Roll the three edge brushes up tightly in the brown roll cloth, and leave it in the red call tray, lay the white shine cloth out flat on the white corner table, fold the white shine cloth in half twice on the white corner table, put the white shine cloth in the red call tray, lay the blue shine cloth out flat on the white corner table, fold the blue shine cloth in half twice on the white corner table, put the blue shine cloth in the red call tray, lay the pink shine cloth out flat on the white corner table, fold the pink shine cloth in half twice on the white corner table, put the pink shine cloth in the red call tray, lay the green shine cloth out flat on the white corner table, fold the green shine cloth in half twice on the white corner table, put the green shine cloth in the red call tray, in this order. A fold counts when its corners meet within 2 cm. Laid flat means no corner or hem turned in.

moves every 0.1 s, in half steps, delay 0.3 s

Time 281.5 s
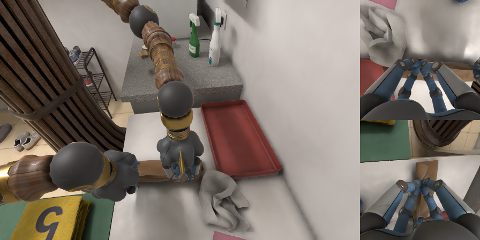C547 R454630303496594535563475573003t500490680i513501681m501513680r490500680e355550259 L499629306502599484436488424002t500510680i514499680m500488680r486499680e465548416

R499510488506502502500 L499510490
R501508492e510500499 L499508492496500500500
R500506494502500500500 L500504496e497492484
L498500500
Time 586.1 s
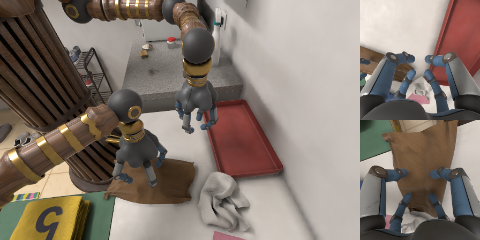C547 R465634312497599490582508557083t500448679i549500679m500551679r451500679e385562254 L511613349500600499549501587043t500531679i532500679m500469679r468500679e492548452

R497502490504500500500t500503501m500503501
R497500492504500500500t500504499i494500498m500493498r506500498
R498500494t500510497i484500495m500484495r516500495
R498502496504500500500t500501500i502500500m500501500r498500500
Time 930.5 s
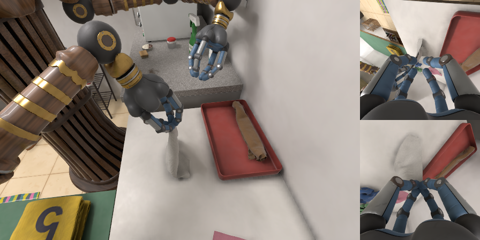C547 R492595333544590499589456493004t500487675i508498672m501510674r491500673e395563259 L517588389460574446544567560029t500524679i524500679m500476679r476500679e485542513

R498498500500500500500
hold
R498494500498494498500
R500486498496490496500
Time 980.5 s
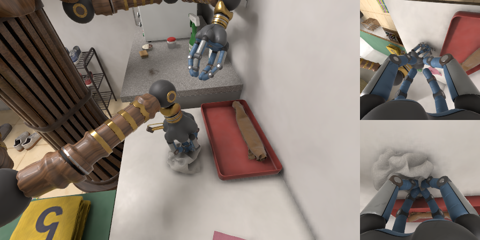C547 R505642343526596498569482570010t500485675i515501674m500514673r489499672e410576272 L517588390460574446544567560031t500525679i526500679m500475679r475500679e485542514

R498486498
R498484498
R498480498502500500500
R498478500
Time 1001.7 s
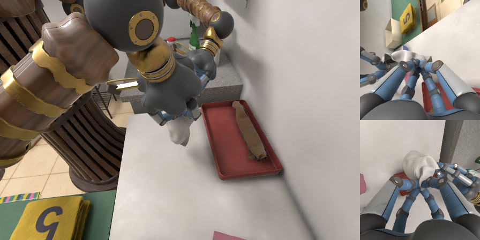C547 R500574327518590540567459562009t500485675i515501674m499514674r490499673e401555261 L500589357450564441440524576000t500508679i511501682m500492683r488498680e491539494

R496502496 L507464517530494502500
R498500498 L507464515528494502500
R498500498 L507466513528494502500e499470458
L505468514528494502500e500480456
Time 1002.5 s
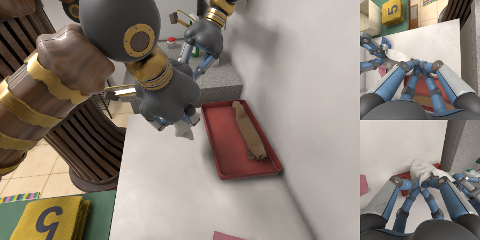C547 R500576325518590540567459562009t500485675i515501674m499514674r490499673e400556261 L503577363453581465432493573000t500507678i511500682m498491683r487500680e490518483

hold
hold
L498498502
Le506518494
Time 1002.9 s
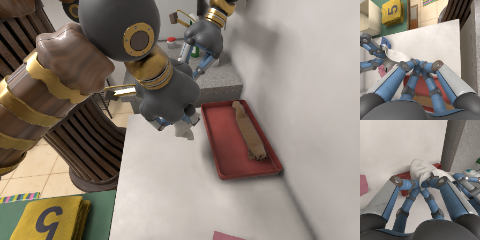C547 R500576325518590540567459562009t500485675i515501674m499514674r490499673e400556260 L503577364453581465432492573000t500507678i511500682m498491683r487500680e490518483

L498498500e507526493
Le507530493
hold
hold
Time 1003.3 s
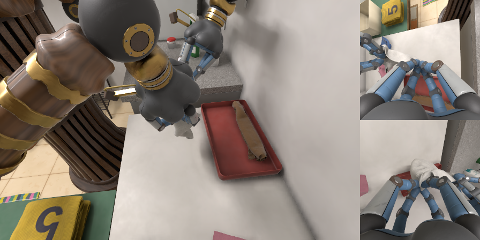C547 R500576325518590540567459562009t500485675i515501674m499514674r490499673e400556260 L503577363453581465432492573000t500507678i511500682m498491683r487500680e490520483

hold
hold
hold
hold
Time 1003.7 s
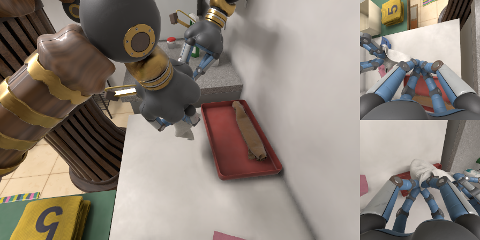C547 R500576325518590540567459562009t500485675i515501674m499514674r490499673e400556260 L503577364453581465432492573000t500507678i511500682m498491683r487500680e491521483

hold
hold
hold
hold
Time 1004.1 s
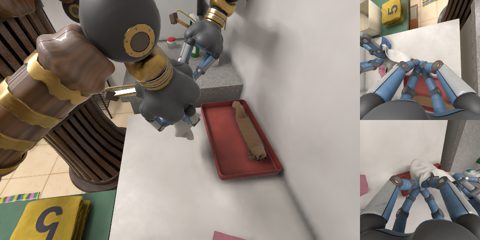C547 R500576325518590540567459562009t500485675i515501674m499514674r490499673e400556260 L503577364453581465432492573000t500507678i511500682m498491683r487500680e491521483

hold
hold
hold
hold
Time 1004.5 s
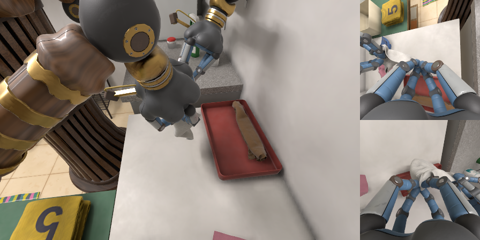C547 R500576325518590540567459562009t500485675i515501674m499514674r490499673e400556260 L503577363453581465432492573000t500507678i511500682m498491683r487500680e491521483

hold
hold
hold
hold
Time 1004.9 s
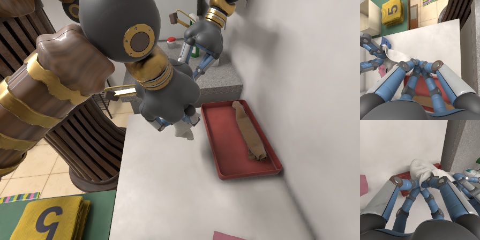C547 R500576325518590540567459562009t500485675i515501674m499514674r490499673e400556260 L503577363453581465432492573000t500507678i511500682m498491683r487500680e491521483

Le506528496
Le510552495
R498498502 Le511558489
L498500502e509562489
Le507562489
Le507558481
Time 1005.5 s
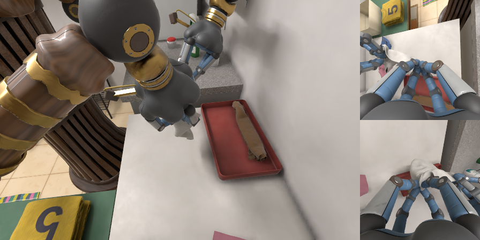C547 R500576325518590540567459562009t500485675i515501674m499514674r490499673e400556260 L503577364453581465432492573000t500507678i511500682m498491683r487500680e492529483

Le505556482
Le504556480
Re506500504 Le502550478
hold
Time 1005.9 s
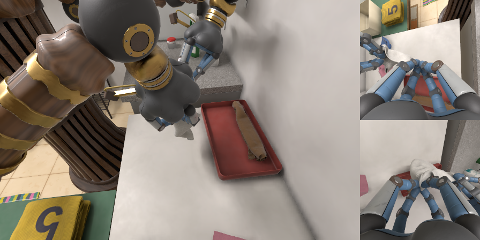C547 R500576325518590540567459562009t500485675i515501674m499514674r490499673e400556260 L503577364453581465432492573000t500507678i511500682m498491683r487500680e493542482

hold
hold
hold
hold
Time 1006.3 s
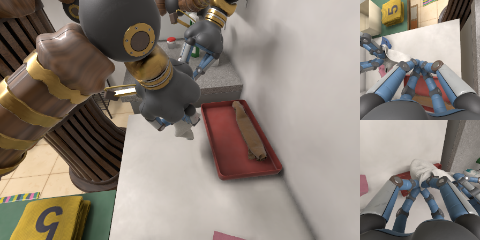C547 R500576325518590540567459562009t500485675i515501674m499514674r490499673e400556260 L503577364453581465432492573000t500507678i511500682m498491683r487500680e494548480

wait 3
Rt500511493i482499489m501483489r513501491
Rt500501497i494499495m501494495r502501497
Rt500486502i512499502m501513502r483501504
Rt500478504i522499505m501523505r473502506
Rt500478505i524500506m501525506r473502507
Rt500489502i515500503m500515503r484501503
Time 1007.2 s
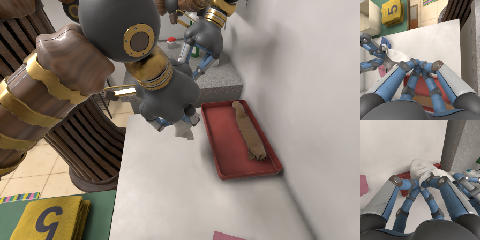C547 R500576325518590540567459562014t500482674i516500674m499516674r487499672e400556260 L503577363453581465432492573000t500507678i511500682m498491683r487500680e494548480

Ri506500501m500505501r495500501
Ri501500500
hold
hold
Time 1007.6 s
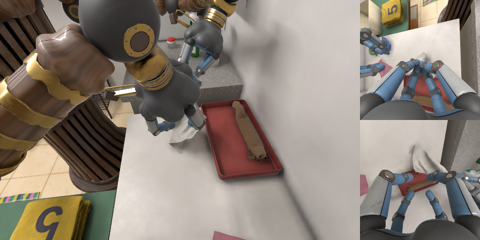C547 R500576325518590540567459562057t500462679i538500679m500538679r462500679e400556260 L503577363453581465432492573000t500507678i511500682m498491683r487500680e494548480

hold
hold
R498496502
hold
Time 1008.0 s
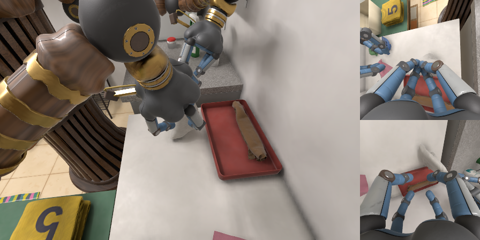C547 R500576325518590540567459562056t500462679i538500679m500538679r462500679e400556260 L503577363453581465432492573000t500507678i511500682m498491683r487500680e494548480

hold
hold
hold
hold
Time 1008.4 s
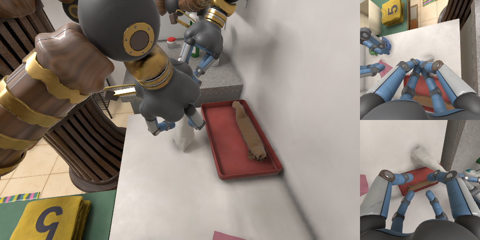C547 R500575325518590540567459562056t500462679i538500679m500538679r462500679e400556260 L503577363453581465432492573000t500507678i511500682m498491683r487500680e494548480

R498496502
hold
R498498500
R496498498
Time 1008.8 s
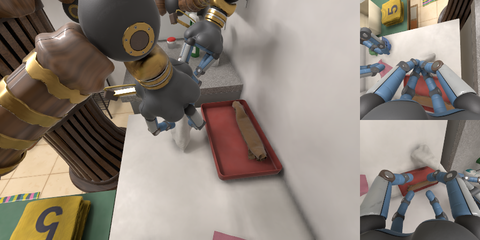C547 R500575325518590540567459562056t500462679i538500679m500538679r462500679e400556260 L503577363453581465432492573000t500507678i511500682m498491683r487500680e494548480

R494498494
R491500489
R487500485
R485500483
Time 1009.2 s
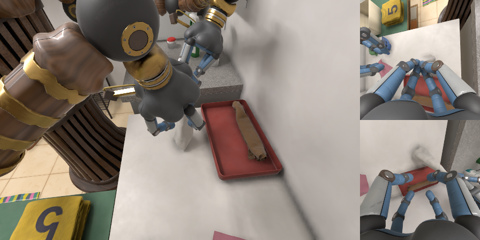C547 R499575324518590540567459562056t500462679i538500679m500538679r462500679e399556260 L503577364453581465432492573000t500507678i511500682m498491683r487500680e494548480

R485498485
R487500489
R488500495t500503500i496500500m500496500r504500500
R486502499500500498500t500505500i495500500m500495500r505500500
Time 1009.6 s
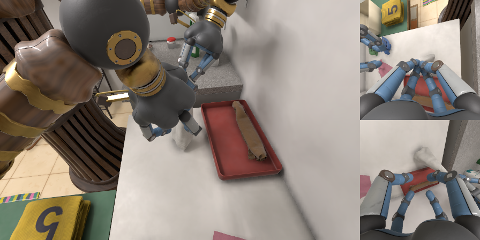C547 R497575320518590540567459562056t500462679i538500679m500538679r462500679e396557258 L503577363453581465432492573000t500507678i511500682m498491683r487500680e494548480

R484504503498500496500i495500500m500495500r505500500
R485508507498498494500t500505500i495500500m500496500r504500500
R485510511497498492500t500503499i495500498m500494498r505500498
R483512511497498488500t500500501i499500500m500499500r501500500e479518494
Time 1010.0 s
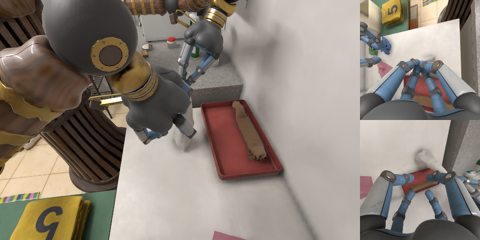C547 R494576319519590539566459562048t500466679i534500679m500534679r467500679e393559257 L503577363453581465432492573000t500507678i511500682m498491683r487500680e494548480

R481514514497498486500t500502500i496500499m500496499r503500499e471520490
R481516518497496484500t500507497i490500496m500491496r509500496e471528492
R481518518495496482500t500501500i500500501m500501501r500500501e474536496
R481520520494496480500e474540498 Le499508488
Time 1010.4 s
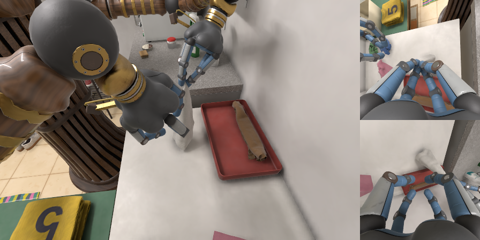C547 R491579321526589538562455564042t500468679i531500678m500530678r470500678e388563255 L503577363453581465432492573000t500507678i511500682m498491683r487500680e494548480

R480522522494496478500e466544497
R480524524494496478500
R480522522494496478500i501500500m500501500
R480524524492496477500
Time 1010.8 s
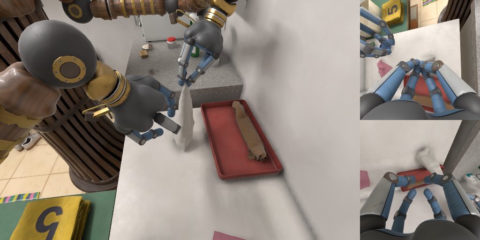C547 R487584325538586535552449568041t500470679i530500679m500530679r470500679e380571254 L503577363453581465432492573000t500507678i511500682m498491683r487500680e494549479

R482526524492496477500
R482524524494496476500
R482524524494496476500
R482524524494496476500
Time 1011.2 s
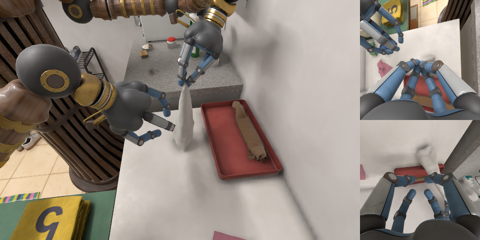C547 R484590329552579532541444573042t500470679i530500679m500531679r470500679e372582254 L503577363453581465432492573000t500507678i511500682m498491683r487500680e494549479

R482524522494496478500
R484522521494496480500e463546515
R486520521494496480500
R487520517495498482500
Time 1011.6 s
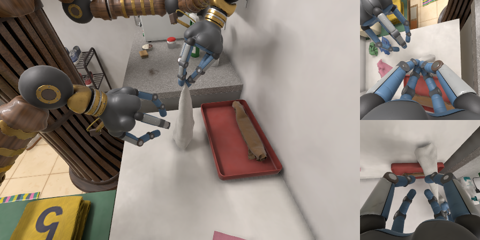C547 R481595334564570530528442576042t500469679i531500679m500531679r470500679e362594257 L503577363453581465432492573000t500507678i511500682m498491683r487500680e494549479

R487518517495498484500
R489514517497498486500
R491510513497498488500
R493508511497498492500
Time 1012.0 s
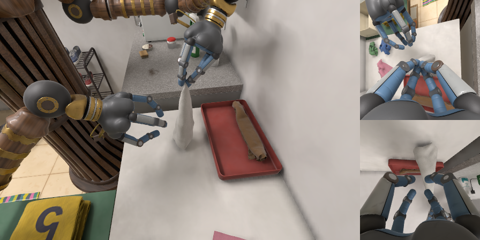C547 R478599337573562529518442579042t500469679i531500679m500531679r470500679e354604262 L503577363453581465432492573000t500507678i511500682m498491683r487500680e494549479

R493506509498498494500
hold
hold
hold
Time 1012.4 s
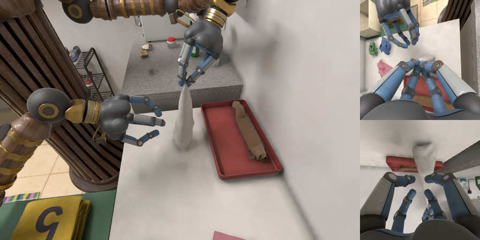C547 R477601339576558529513442581042t500469679i531500679m500531679r470500679e349610265 L503577363453581465432492573000t500507678i511500682m498491683r487500680e494549479

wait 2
L498496502498504500500
L500492502496510500500
L500490500496514500500
L500490500494516502500
